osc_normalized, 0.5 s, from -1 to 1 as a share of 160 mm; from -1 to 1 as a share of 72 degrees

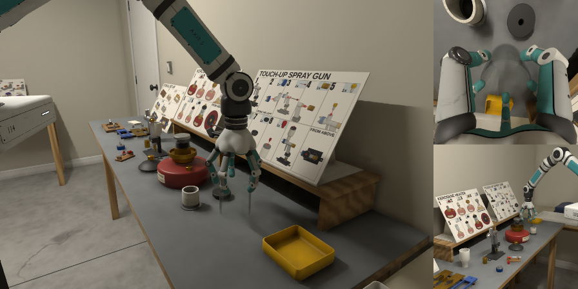R 649 -22 95, 0 0 -100, 91 -42 0, 91, tips 0 -53 146, 50 -16 146, 32 43 146, -31 43 146, -50 -16 146. Camera 454 -646 402, 22 93 -30, 97 -23 -1

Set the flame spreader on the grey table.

[0.005, 0.000, 0.082, 0.000, 0.000, 0.000, -0.24, 0.000, 0.007, 0.000, 0.000, 0.000, 0.000, -0.004, -0.003, 0.000, 0.000, 0.000, 0.000, 0.000, 0.000, 0.000]
